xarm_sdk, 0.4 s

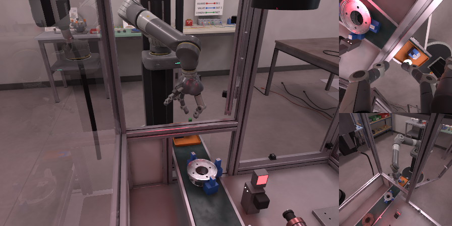R 679 26 203, -5 8 -100, -84 -54 0, 31, tips 0 -28 176, 30 125 157, 0 26 178, -30 125 157. Base. Camera 1516 -245 695, -85 18 -50, 21 98 -1
arm.set_servo_cartesian([679.4, 26.1, 202.6, -179.7, 5.6, -57.2])
arm.set_gripper_position(172)
arm.move_thumb(0.0, -28.5, 175.7)
arm.move_index(30.3, 124.8, 156.7)
arm.move_middle(0.0, 25.6, 177.6)
arm.move_ring(-30.3, 124.6, 157.2)
base.move(0.0, 0.0, 0.0)

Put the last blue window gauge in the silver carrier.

arm.set_servo_cartesian([598.6, -2.5, 156.3, -179.7, 15.8, -86.6])
arm.move_thumb(0.0, -28.4, 175.8)
arm.move_index(30.3, 124.9, 156.6)
arm.move_middle(0.0, 24.9, 177.6)
arm.move_ring(-30.3, 124.5, 157.3)
base.move(0.1, 0.0, 0.0)
